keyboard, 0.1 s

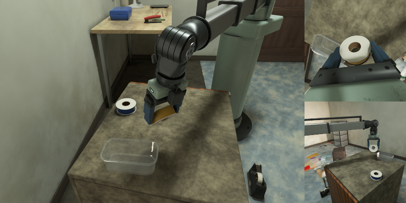R 23 345 458, -12 97 20, 85 0 53, 83. Camera 484, -1 55 83, 100 2 0

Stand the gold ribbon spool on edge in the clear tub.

> a10 s9 k3 e3 l1 x14
